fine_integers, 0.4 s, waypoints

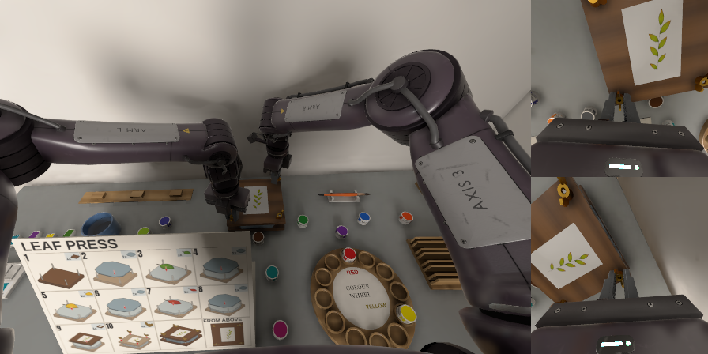R 609 -67 75, 0 0 -100, 90 -43 0, 13. L 466 77 73, 0 0 -100, -32 -95 0, 14. Base. Camera 137 -3 601, 67 -4 -74, -6 -100 0
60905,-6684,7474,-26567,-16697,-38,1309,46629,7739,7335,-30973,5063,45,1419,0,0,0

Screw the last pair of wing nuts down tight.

60852,-6681,7439,-27381,-15115,-420,0,46555,7798,7361,-30642,6798,19,25,1,-7,2
